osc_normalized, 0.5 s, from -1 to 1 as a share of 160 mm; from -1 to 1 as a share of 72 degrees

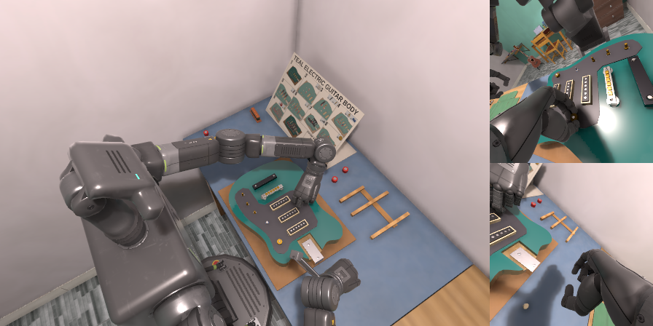R 379 -248 957, 0 0 -100, 100 8 0, 12, tips 18 28 106, 17 66 107, 7 44 74, -10 40 66, -21 39 60. L 471 34 888, 0 0 -100, 88 47 0, 9, tips 16 -35 123, 23 -61 124, 5 -56 123, -11 -43 56, -22 -41 51. Base. Camera 126 -319 1890, 21 50 -84, 86 -51 -9

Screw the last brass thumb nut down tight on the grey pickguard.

[0.000, 0.000, 0.000, 0.000, 0.000, 0.000, 0.75, 0.000, 0.000, 0.000, 0.000, 0.000, 0.000, 0.000, 0.000, 0.000, 0.000, 0.000, 0.000, 0.000, 0.000, 0.000, -0.001, 0.002, 0.006, 0.000, 0.000, 0.000, 0.70, 0.003, 0.031, 0.008, 0.001, -0.013, 0.003, -0.001, -0.020, 0.003, 0.000, 0.000, 0.000, 0.000, 0.000, 0.000, 0.000, 0.000, 0.000]
